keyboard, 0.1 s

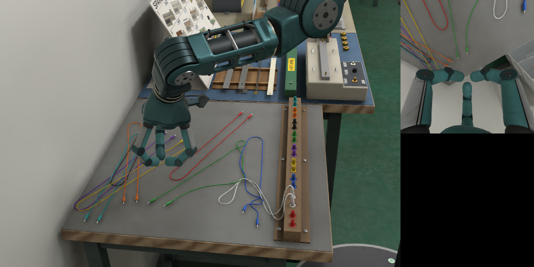R -110 567 780, -17 97 -15, 19 -12 -97, 15, tips 0 -16 137, 13 8 137, -14 8 137. Base. Camera 677, -3 54 84, 100 6 0

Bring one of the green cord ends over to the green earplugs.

> f8
